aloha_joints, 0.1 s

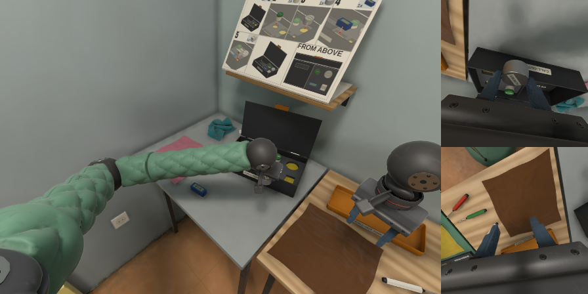R joints 96 59 -100 140 -93 84 -64, 501 -205 214, 0 0 -100, 58 82 0, 59. L joints 52 37 -66 123 37 -91 62, 692 55 113, 49 -9 -87, 18 98 0, 48. Torso joints 705. Base. Head 20 39. Camera 142 28 676, 72 27 -63, 35 -94 0
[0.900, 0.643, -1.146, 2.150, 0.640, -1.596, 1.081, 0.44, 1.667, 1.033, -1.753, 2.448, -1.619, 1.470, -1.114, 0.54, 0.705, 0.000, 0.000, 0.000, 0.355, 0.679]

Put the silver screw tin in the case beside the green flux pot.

[0.948, 0.565, -1.155, 2.024, 0.648, -1.570, 1.046, 0.37, 1.668, 1.033, -1.752, 2.451, -1.619, 1.470, -1.112, 0.54, 0.706, 0.000, 0.000, 0.000, 0.356, 0.676]
